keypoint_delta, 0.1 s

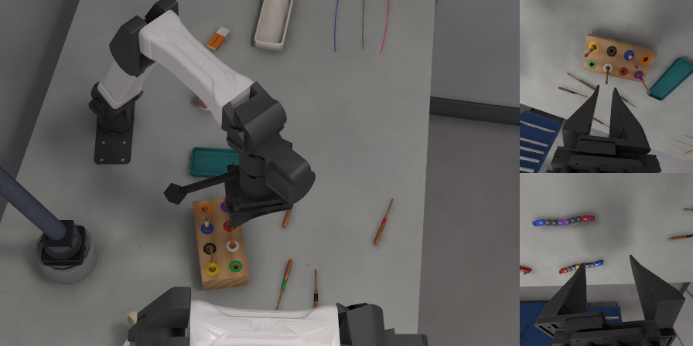R 92 1248 404, -3 100 1, -2 -1 100, 75. L -23 1235 704, 3 100 -4, -15 5 99, 24. Camera 1375, 2 84 54, 100 -2 0

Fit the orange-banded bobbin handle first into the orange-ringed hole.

R500500500 L502502498499499501499499501
